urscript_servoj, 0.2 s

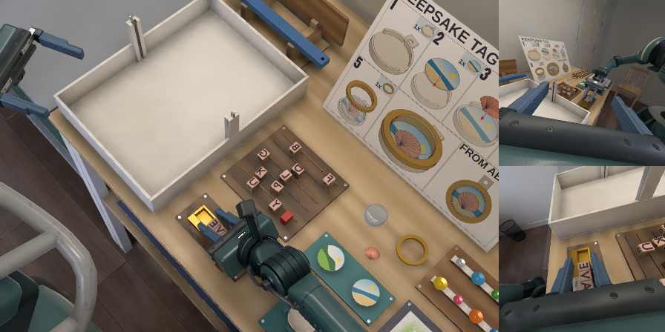R joints 25 66 -55 125 -117 26 -8, 398 -129 45, 44 70 -56, 85 -53 0, 30. L joints 41 38 -23 83 -50 83 -69, 491 149 244, -9 -99 -7, -100 9 -1, 110. Torso joints 385. Base. Camera 10 -278 1092, 44 10 -89, 26 -97 2
servoj([0.4386, 1.1452, -0.9674, 2.1856, -2.0430, 0.4614, -0.1482]) # right
rq_move(186) # right
servoj([0.7223, 0.6589, -0.4021, 1.4497, -0.8785, 1.4437, -1.2072]) # left
rq_move(0) # left
set_torso([0.385])
set_base([0.000, 0.000, 0.0000])

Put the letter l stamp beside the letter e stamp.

servoj([0.4867, 1.1575, -0.9683, 2.1922, -1.9646, 0.5000, -0.1941]) # right
